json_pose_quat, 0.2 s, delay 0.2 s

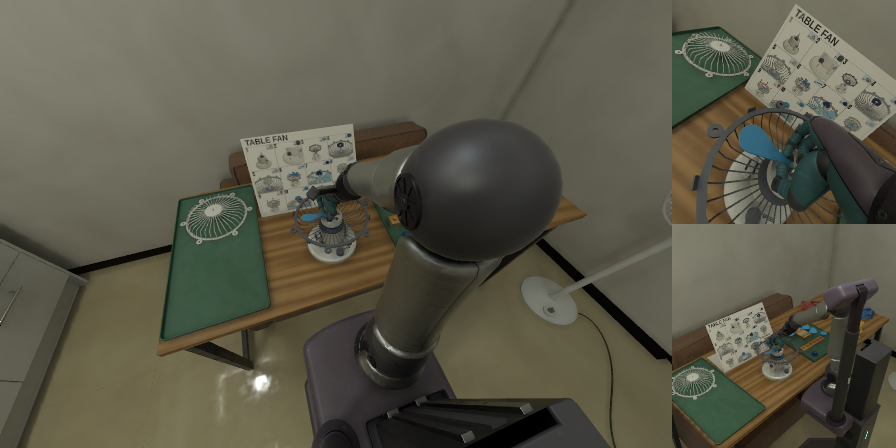R 458 29 165, -9 15 -98, 98 17 -7, 2, tips 19 34 106, 18 57 108, 6 45 62, -10 42 56, -22 42 51. Base. Camera 12 131 707, 59 -18 -79, -30 -95 0
{"arm": {"position": [0.458, 0.029, 0.165], "rotation": [0.085, -0.644, -0.760, -0.028], "gripper": 0.002, "thumb": [0.019, 0.034, 0.106], "index": [0.018, 0.057, 0.108], "middle": [0.006, 0.045, 0.062], "ring": [-0.010, 0.042, 0.056], "little": [-0.022, 0.042, 0.051]}, "base": [0.000, 0.000, 0.000]}

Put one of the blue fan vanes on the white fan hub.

{"arm": {"position": [0.456, 0.031, 0.156], "rotation": [0.024, -0.644, -0.764, -0.033], "gripper": 0.000, "thumb": [0.018, 0.041, 0.102], "index": [0.019, 0.050, 0.104], "ring": [-0.010, 0.043, 0.056], "little": [-0.021, 0.041, 0.052]}}
